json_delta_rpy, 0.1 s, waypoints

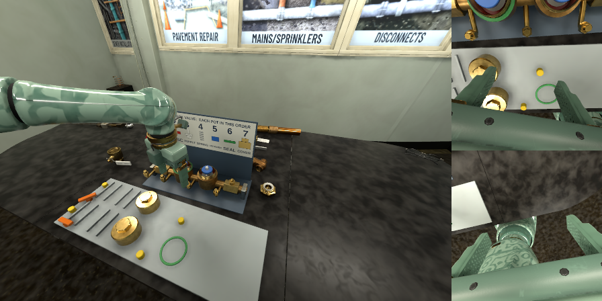R 339 -285 407, 0 0 -100, -25 -97 0, 110. L 539 198 160, 0 1 -100, -49 -87 -1, 85. Base. Head 6 36. Camera 216 9 501, 80 8 -59, 10 -100 0

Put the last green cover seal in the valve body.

{"right": {"position": {"x": 0.2, "y": 0.2, "z": 0.3}, "rotation": {"roll": 0.3, "pitch": 0.2, "yaw": 0.3}}, "left": {"position": {"x": -129.9, "y": -22.7, "z": -57.4}, "rotation": {"roll": -0.2, "pitch": 0.6, "yaw": 16.1}}, "base": {"forward": -0.2, "left": 0.1, "turn_left": 0.0}, "head": {"pan": -0.4, "tilt": 0.0}}
